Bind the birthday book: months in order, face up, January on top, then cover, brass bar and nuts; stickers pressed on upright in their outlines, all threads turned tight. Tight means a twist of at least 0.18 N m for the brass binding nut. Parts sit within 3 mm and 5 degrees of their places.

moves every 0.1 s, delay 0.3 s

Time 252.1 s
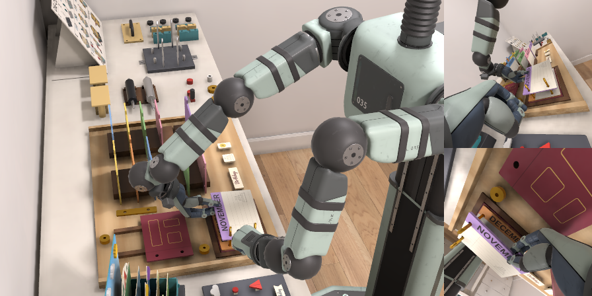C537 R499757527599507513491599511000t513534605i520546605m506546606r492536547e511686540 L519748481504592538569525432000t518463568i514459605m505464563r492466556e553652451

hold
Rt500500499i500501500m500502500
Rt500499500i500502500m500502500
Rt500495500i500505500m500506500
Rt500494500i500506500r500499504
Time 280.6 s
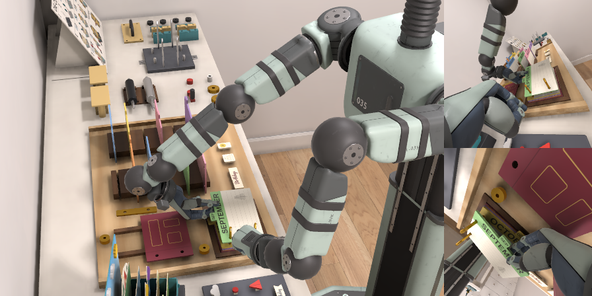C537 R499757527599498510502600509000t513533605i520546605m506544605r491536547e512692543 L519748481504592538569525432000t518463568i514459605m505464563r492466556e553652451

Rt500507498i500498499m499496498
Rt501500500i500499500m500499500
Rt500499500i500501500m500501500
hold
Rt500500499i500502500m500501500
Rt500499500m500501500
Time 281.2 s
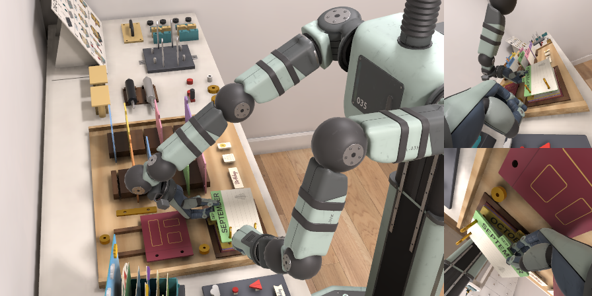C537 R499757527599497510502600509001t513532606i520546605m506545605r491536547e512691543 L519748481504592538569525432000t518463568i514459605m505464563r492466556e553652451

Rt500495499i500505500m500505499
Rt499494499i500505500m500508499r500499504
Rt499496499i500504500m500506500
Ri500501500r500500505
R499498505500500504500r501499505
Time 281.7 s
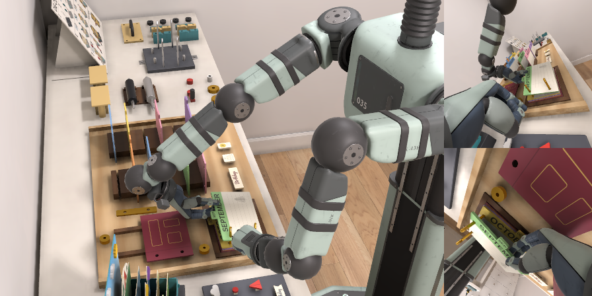C537 R499757527599497510502600509010t513528605i520551605m506550604r491536547e512691543 L519748481504592538569525432000t518463568i514459605m505464563r492466556e553652451

R493498515499500509500t500501500e486474506
R487496522497500513500m499500500r500499503e481462513
R485495526497500516500
R488487522497500517500t500498500i500503500m500502500r500500501
R494471513497499517500
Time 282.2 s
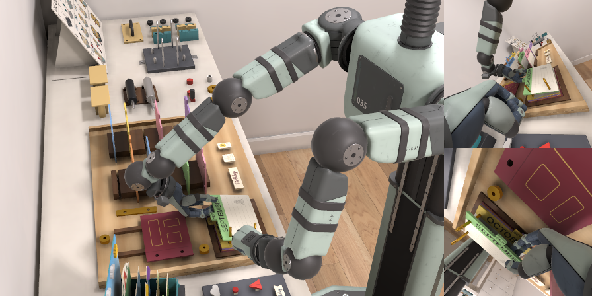C537 R497757531599506510493599508014t512526604i520552605m506553605r492534554e506681546 L520748481504592538569525432000t518463568i514459605m505464563r492466556e553652451

R499458506497498518500i500502500
R502452502497498518500
R503454504497498518500
R502463509496499518500
R501473514496499518500
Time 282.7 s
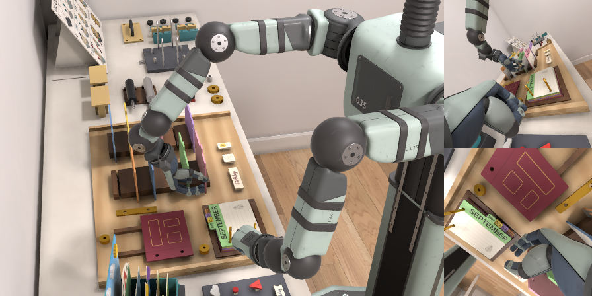C537 R491744538592538509462592501017t512525604i520555605m506555605r492534555e501649563 L519748481504592538569525432000t518463568i514459605m505464563r492466556e553652451

R501482518496498518500
R501489521496498518500
R502493523496498517500
R502495525495498518500
R501496525495499518500
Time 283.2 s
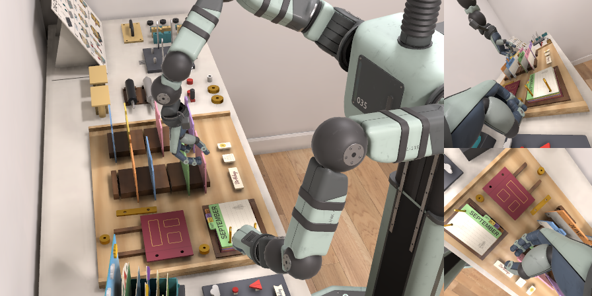C537 R491729545573568507433573493018t512524604i520554605m506555605r492534555e508630585 L519748482504592538569525432000t518463568i514459605m505464563r492466556e553652451

R501497526496499518500e518504543
R501497526496499518500
R501497526496498518500
R501497526496498518500
R502498522496499516500
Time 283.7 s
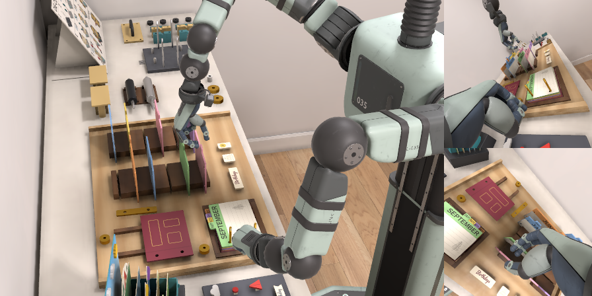C537 R490728560543590501411543485018t512524604i520554605m506555605r492534555e518630610 L519748482504592538569525432000t518463568i514459605m505464563r492466556e553652451

R503499514497499511500e520515525
R502501508498498508500e508474493
R501499510499499508500e504449474
R500497512499500508500e507466484
R501503514497499510500e508489499
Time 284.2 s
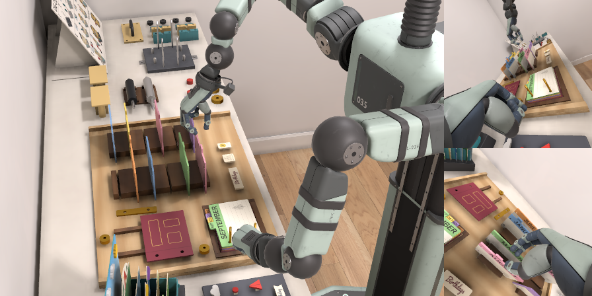C537 R489728569521598495404519480018t512524604i520554605m506555605r492534555e530634625 L520748482504593538569525431000t518463568i514459605m505464563r492466556e553652450

R502512521495499514500e505502505
R501518522496499514500e500514509
R501522515497500511500e494525512
R501517507498500506500e494522509
R501507502e497510504
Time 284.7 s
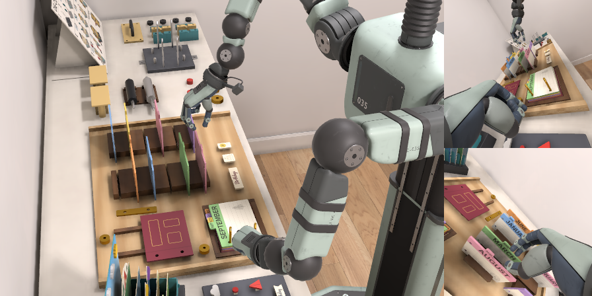C537 R488732578498599490402496478018t512524604i520554605m506555605r492534555e533627623 L520748482504593538569525431000t518463568i514459605m505464563r492466556e553652451

R501500499
hold
hold
hold
hold
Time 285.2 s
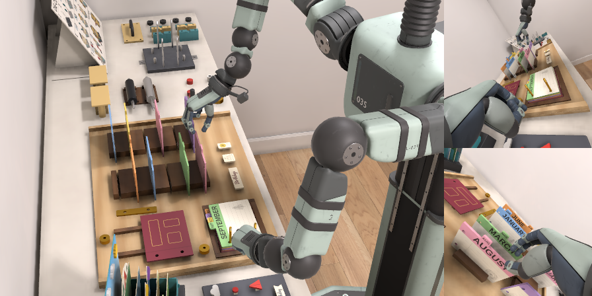C537 R488737580493599488403491478018t512524604i520554605m506555605r492534555e532632626 L519748481504592538569525431000t518463568i514459605m505464563r492466556e553652450

R500500499
R501500498
hold
hold
R502507499e494508499
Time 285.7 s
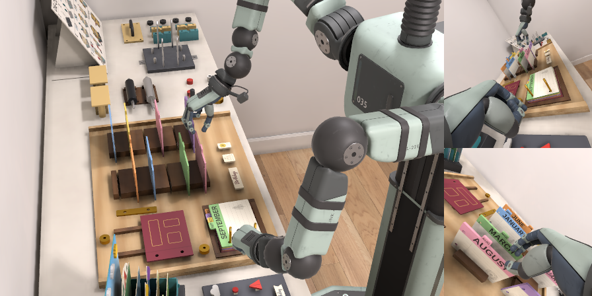C537 R487737580493599488403491478018t512524604i520554605m506555605r492534555e531632626 L519748482504593538569525431000t518463568i514459605m505464563r492466556e553652451

R502516499e488515498
R501520500e487517499
R501518500e489517499
R501510500
R502502499
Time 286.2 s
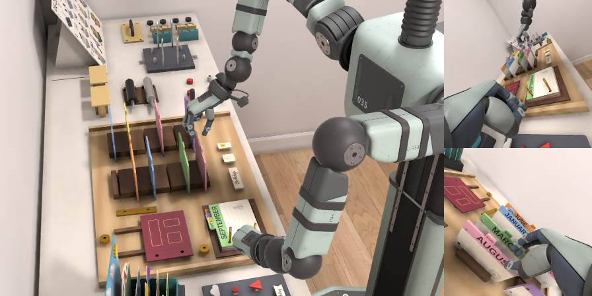C537 R488743580494599488403491478018t512524604i520554605m506555605r492534555e528637625 L519748482504593538569525432000t518463568i514459605m505464563r492466556e553652451

hold
Rt500502500i500498500m500499500
Rt500505500i500495500m500495500
Ri500495500
Rt500504500i500495500m500495500
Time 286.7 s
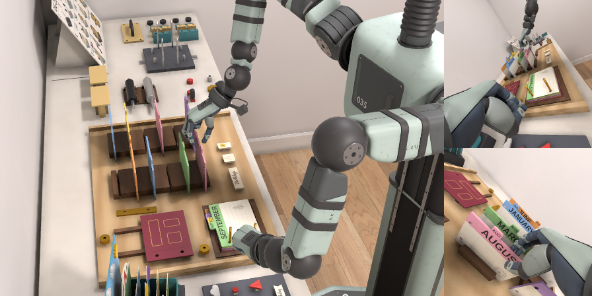C537 R488746579493599488403491478018t512524604i520554605m506555605r492534555e526640625 L520748482504593538569525431000t518463568i514459605m505464563r492466556e553652451

Rt500504500i500495500m500495500
Rt500504500i500495500m500495500
Rt500504500i500494500m500495500
Rt500504500i500495500m500495500
Rt500503499i499498499m500499499
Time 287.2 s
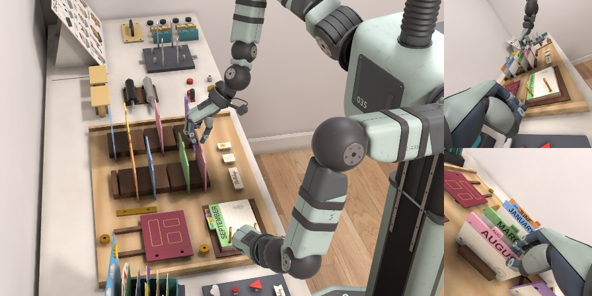C537 R488746579493599488403491478004t512531604i520547606m506547605r492534555e526640625 L519748482504593538569525431000t518463568i514459605m505464563r492466556e553652451

Rt501508497i499497498m499498498r500500499
Rt502512495i498495497m499496497r500500497
Rt502513495i499496497
R501498500t502514495i499494497m500495498
R501489500r500500498e495484489
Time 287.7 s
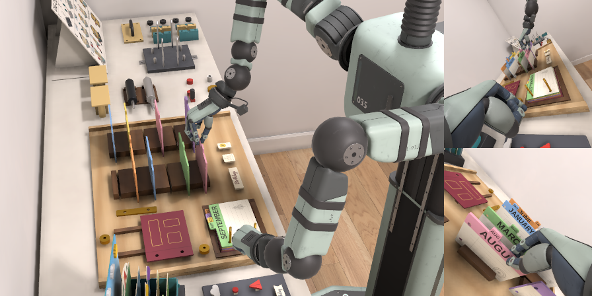C537 R488745579493599488403491478000t512531605i520544606m505545605r492534555e526640625 L519748482504593538569525432000t518463568i514459605m505464563r492466556e553652451

R502476500r500500498e493468476
R502464499t501513496r500500498e493453462
R501455498e497445449
R502451498501500499500m499494498r500500498e504443438
R502449495501500497500e512446430
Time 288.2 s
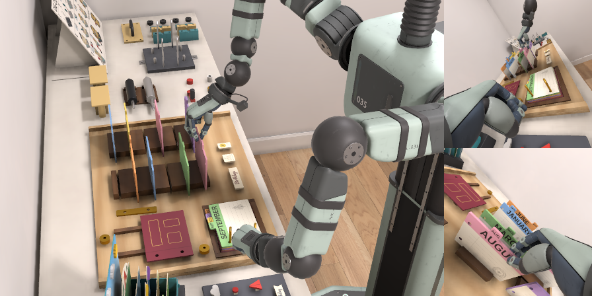C537 R488739580493599488403491479000t513533604i521544606m506545605r492534551e524627616 L519748482504593538569525431000t518463568i514459605m505464563r492466556e553652450

R503458488502500492500e515456427
R503472481503501486500r500501498
R503487477504501483500
R503496476505501482500
R503502477505501482500
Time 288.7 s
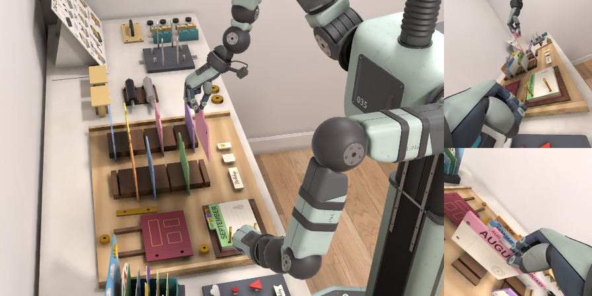C537 R489715576502599490402500478000t512533605i521544606m505545606r492534549e531602580 L520748482504593538569525431000t518463568i514459605m505464563r492466556e553652451

R504504477504501483500i498493497r500501499
R505505477504501482500
R505505477504501482500
R504506476504501483500
R504506476504501483500e488514487
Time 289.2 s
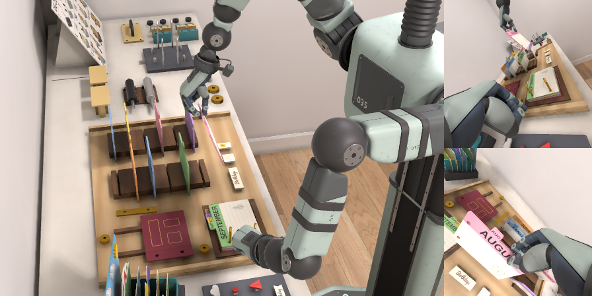C537 R492715563539592499409538482000t512533605i521544605m505545606r492536547e531602559 L519748481504593538569525432000t518463568i514459605m505464563r492466556e553652451

R504506477504501483500e486515491
R505506478504501483500e484517492
R505507477504501482500e482520493
R505508477504501482500
R505509478504501482500
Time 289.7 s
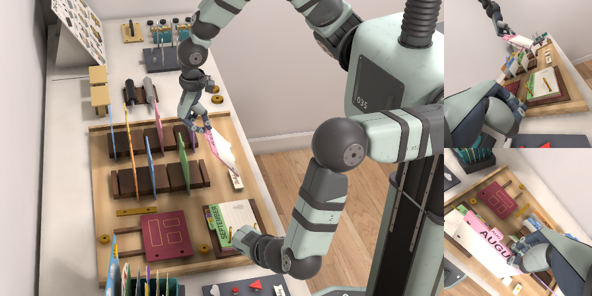C537 R495718550567574506426567488000t512533605i521544605m505545606r492536547e525609551 L519748481504593538569525432000t518463568i514459605m505464563r492466556e553652451

R505511478504501483500
R505514479504500483500
R505517480504501482500
R505521481504501482500
R505525483504501482500
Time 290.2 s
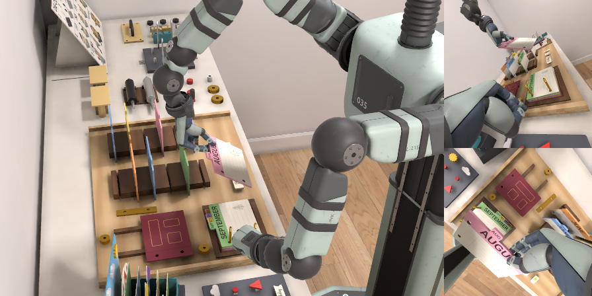C537 R497723538587547510453588496000t512533605i521544605m505545606r492536547e514623549 L519748481504593538569525432000t518463568i514459605m505464563r492466556e553652451

R504531485503501483500
R504535487503501485500
R504533491503501488500
R504527494502501491500
R503515498501501495500
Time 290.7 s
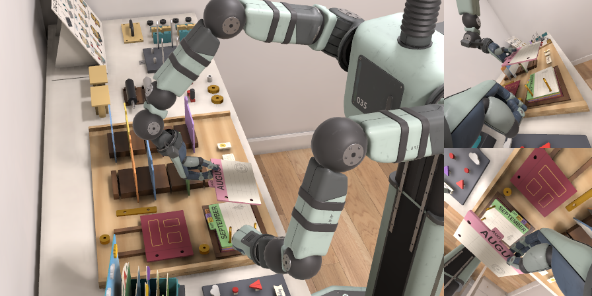C537 R499736529598518511481598503000t512533605i521544605m505545606r492536547e503652550 L519748481504593538569525432000t518463568i514459605m505464563r492466556e553652451

R502504500
hold
hold
R500505499503494500500
R499510497506489499500
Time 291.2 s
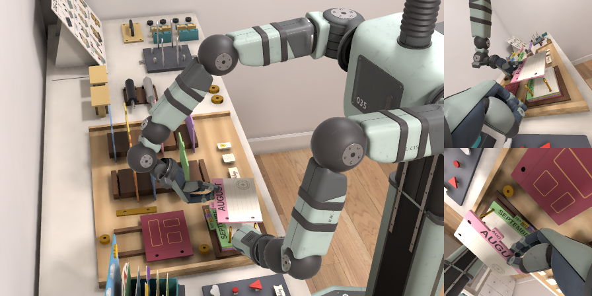C537 R500745527599507510493600506000t512532605i521544605m505545606r492536547e502665550 L519748481504593538569525431000t518463568i514459605m505464563r492466556e553652451

R501510497505491499500t503513495i497493497
R502509499503496500500
R502510501503499500500
R503512501504500501500
R503514500505501502500
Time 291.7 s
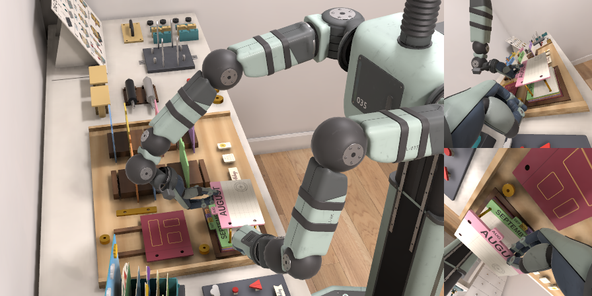C537 R499749527597505522493599511000t513533605i520544605m505545605r492536547e505673545 L519748481504592538569525432000t518463568i514459605m505464563r492466556e553652451

R503514500506501502500
R503509500504500502500
R503503500502500501500
R502499501
Rt501513495
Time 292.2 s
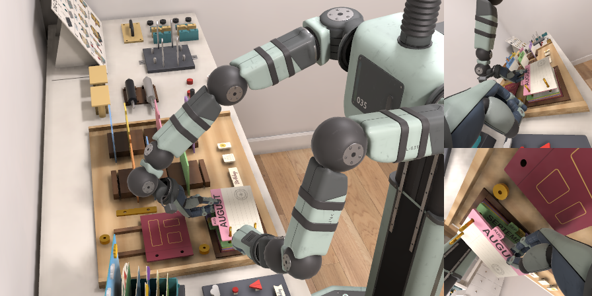C537 R499756526598505522491598520000t513533605i519545605m505544605r492536547e508682543 L519748481504592538569525432000t518463568i514459605m505464563r492466556e553652451

Rt501510497i499494498m500496498
Rt500503499i500498499m500499499
Rt500499500i500501500m500501500
hold
Ri499501500m500501500
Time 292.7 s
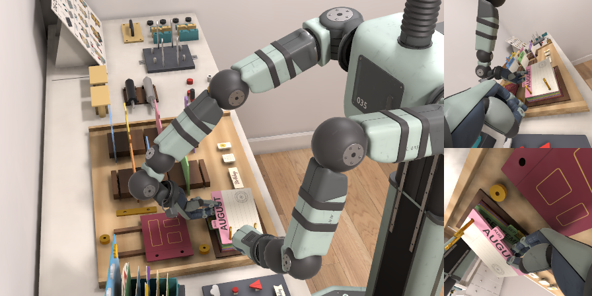C537 R499757526598505522490597521000t513532605i520545606m505544605r492536547e508682543 L520748481504592538569525432000t518463568i514459605m505464563r492466556e553652451

Rt501499500i500501500m500501500
Rt501497500i500503500m500503500
Rt500494500i500506500m500507500r500499502
Rt500496500m500506500r500498505
Ri500504500r500498506
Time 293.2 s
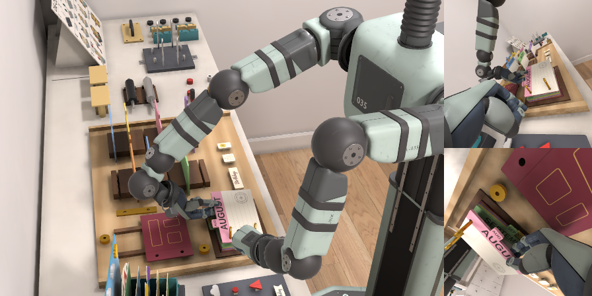C537 R499757526598505522490597521004t513530605i519547606m505547606r492536547e508682543 L519748481504592538569525432000t518463568i514459605m505464563r492466556e553652451

Rm500501500r500499505
Rr500500504
R501499502499500501500r500500503
R495498510499500506500t500501500
R489497519498500511500
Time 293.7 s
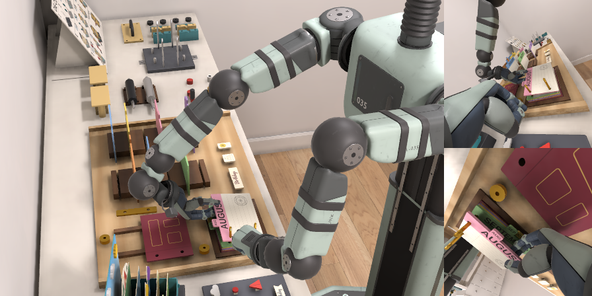C537 R499757526598505522490597521014t513526605i519552606m505553606r492534553e508682543 L519748481504592538569525432000t518463568i514459605m505464563r492466556e553652451

R486496524497500515500
R486493524496500517500t500499500i500501500
R490477516495499517500t500497500i500502500m500502500
R496461508494498517500
R500451504494498517500
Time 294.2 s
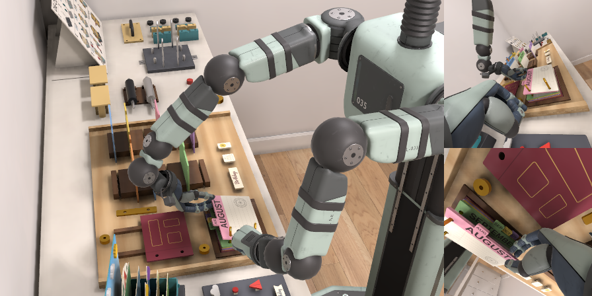C537 R494757535595523521473595517013t513527605i519552606m505553606r492534555e505666544 L519748481504592538569525432000t518463568i514459605m505464563r492466556e553652451

R501449504494498517500
R494454510494498518500
R486465519494498517500e518463501
R475479530494498516500
R467490537494498515500
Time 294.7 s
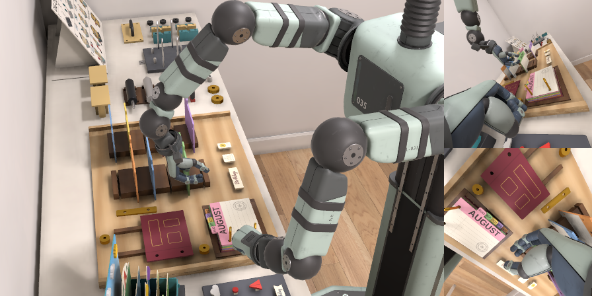C537 R491735539582555519443582505018t513524605i519554606m505555606r492534555e514631540 L520748481504592538569525432000t518463568i514459605m505464563r492466556e553652451

R464496541494499514500
R464497542494498514500
R465497542495498515500
R466496541495498515500
R466496540494498514500
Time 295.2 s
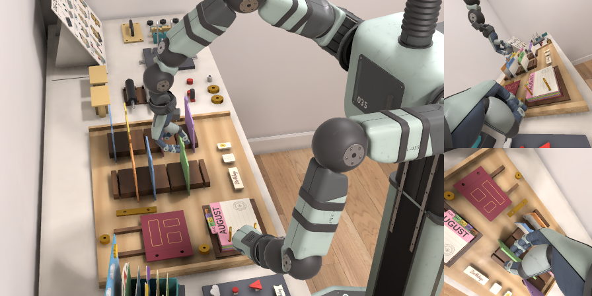C537 R474728556562578513422563495018t513524605i519554606m505555606r492534555e513624549 L519748481504592538569525432000t518463568i514459605m505464563r492466556e553652451

R465497540494499515500
R465498540494499515500
R466498540495498515500
R466497540495498515500
R466497540494498515500
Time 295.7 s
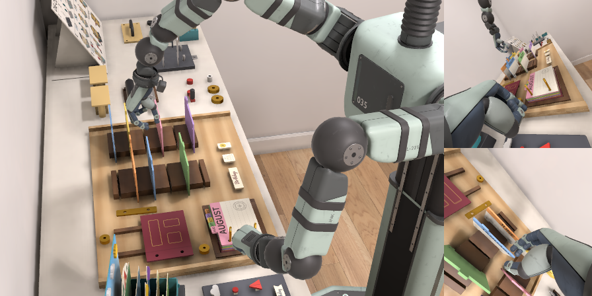C537 R453727578538593505408538487018t513524605i519554606m505555606r492534555e508627569 L519748482504593538569525432000t518463568i514459605m505464563r492466556e553652451

R466497539494498514500
R467500538494499514500
R472507535495499514500
R480514529495499513500
R489519519496499510500
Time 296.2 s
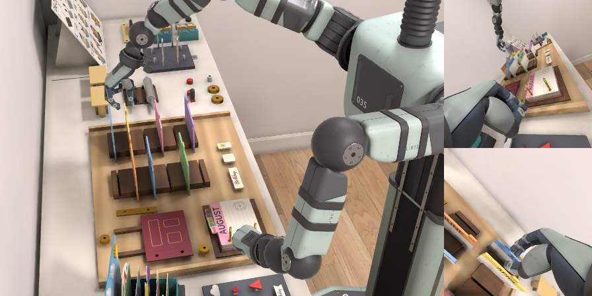C537 R432727600512599495403511480018t513524605i519554606m505555606r492534555e505640592 L519748482504593538569525432000t518463568i514459605m505464563r492466556e553652451

R496521511498499507500
R500513504499500504500
hold
hold
hold
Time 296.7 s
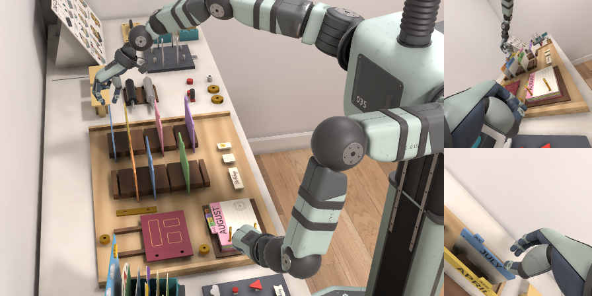C537 R423736612494599488403492478018t513524605i519554606m505555606r492534555e506658603 L519748482504593538569525431000t518463568i514459605m505464563r492466556e553652450

hold
hold
hold
R503498498
hold
hold
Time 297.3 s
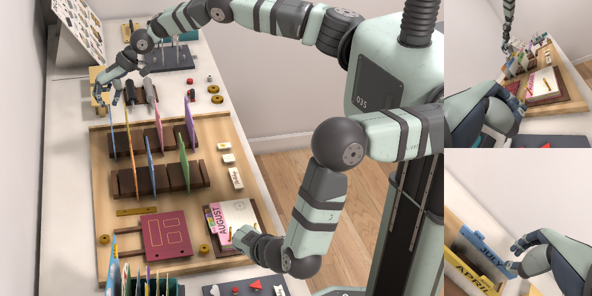C537 R423737612494599488403491479018t513524605i519554606m505555606r492534555e506658603 L519748482504593538569525432000t518463568i514459605m505464563r492466556e553652450

hold
R503508500
R504517501
R504521501500500499500
R502518499
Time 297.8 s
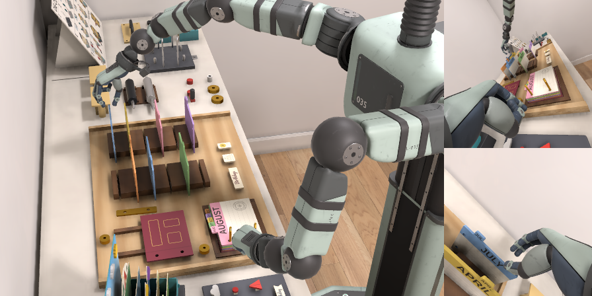C537 R423739611494599488403491479018t513524605i519554606m505555606r492534555e506659603 L519748481504593538569525432000t518463568i514459605m505464563r492466556e553652450

R502510499
hold
hold
Rt500503500i500498500m500497500
Rt500507500i500494500m500494500
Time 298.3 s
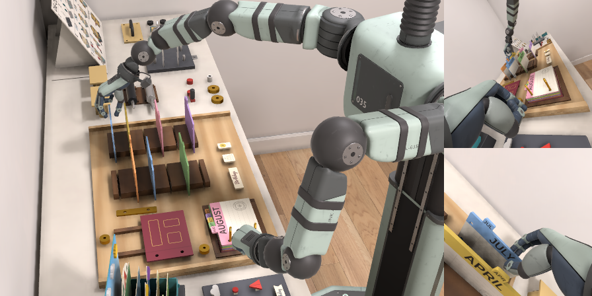C537 R423746612495599488403492479018t513524605i519554606m505555606r492534555e506667604 L519748482504593538569525431000t518463568i514459605m505464563r492466556e553652450

hold
Rt500506500i500494500m500494500
Rt500506500i500494500m500494500
Rt500506500i500494500m500494500
R503497499m500496499
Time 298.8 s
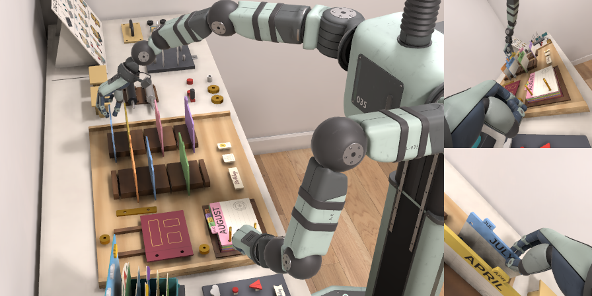C537 R423746612495599488403492479006t513530605i520549606m505549606r492534555e506667604 L519748482504593538569525432000t518463568i514459605m505464563r492466556e553652450

R502488499t500506497i500497498m500497498
R502476498t501511495i499496497m499496496r500500498
R502463498t501514494i499495497m499495497
R503454498t501513495m499495497r500500497
R504448498i498493498m500494498
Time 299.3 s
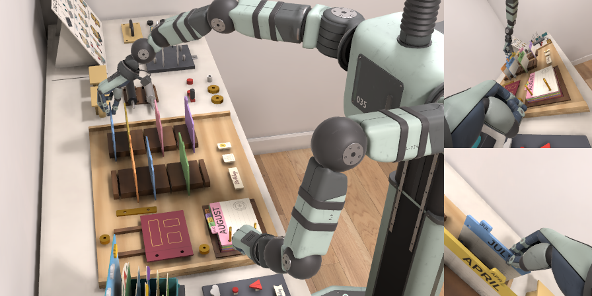C537 R423741612495599488403492479000t513533605i520545606m506545605r492534555e506662603 L519748482504593538569525431000t518463568i514459605m505464563r492466556e553652450

R507447495501500498500r500500498
R516458483502500492500r500500498
R525470471503500487500
R532486463504501484500m499494497r500500498e501467461
R535498460505501482500e499478458
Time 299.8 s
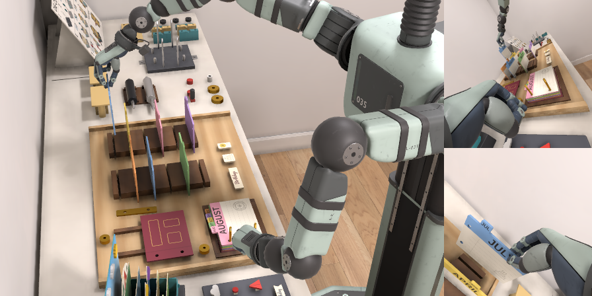C537 R427717609499599489402497479000t513533604i520545606m506545606r492534551e508638599 L520748482504593538569525431000t518463568i514459605m505464563r492466556e553652450

R535504460505501481500r500500498
R535505461504501481500
R536505461504501482500
R536505461504500482500r500501499
R536505459505500481500
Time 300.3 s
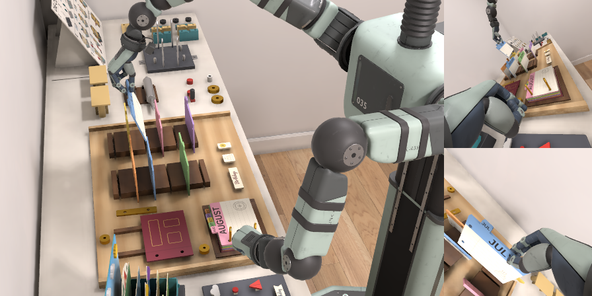C537 R446715588531595497406530482000t513533604i519545606m505545605r492534549e510624578 L519748481504592538569525432000t518463568i514459605m505464563r492466556e553652451

R535506459505501481500
R535506459504501482500
R535506461504501482500r500501499
R537506461504501482500
R537507461504501482500
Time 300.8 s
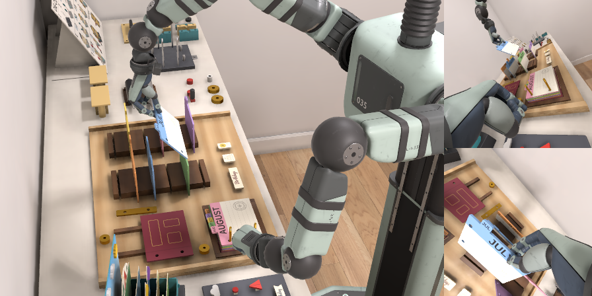C537 R467718565564577505424564487000t513533604i519545606m505545605r492535548e512622561 L519748481504592538569525432000t518463568i514459605m505464563r492466556e553652451

R536507460504501482500
R535507460504501481500
R534510462504501481500
R532514465504501482500
R527521470504501483500
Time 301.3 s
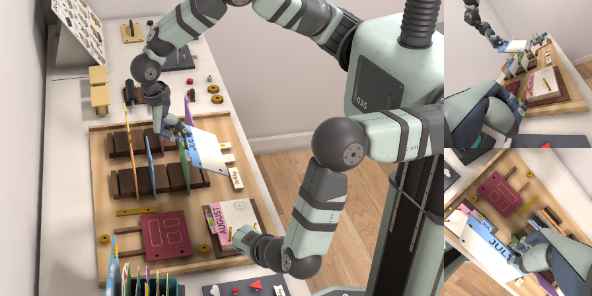C537 R486721546585552509448585494000t513533604i519545606m505545605r492536547e512626552 L520748481504593538569525432000t518463568i514459605m505464563r492466556e553652451

R521528475504501483500
R515533481503501484500
R510537486502501485500
R506535492502501488500
R504528496501501491500
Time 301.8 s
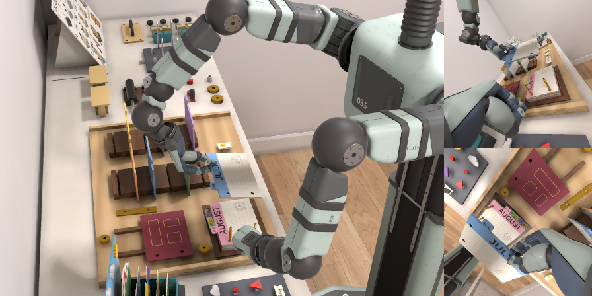C537 R499733530597521511478598502000t513533604i519545606m505545605r492536547e505645550 L520748481504593538569525432000t518463568i514459605m505464563r492466556e553652451

R503516498
R503505499500500499500
hold
hold
hold
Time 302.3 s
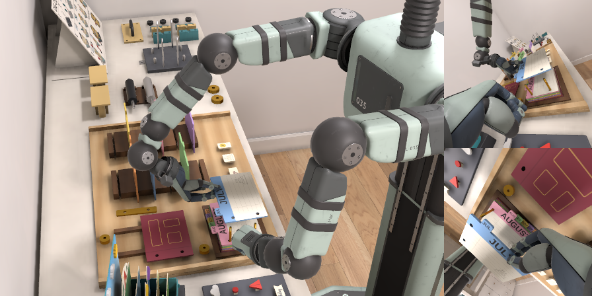C537 R500745528599507510492600504000t513533604i519545606m505545605r492536547e502664551 L519748482504593538569525431000t518463568i514459605m505464563r492466556e553652451

hold
R500499501
hold
hold
hold
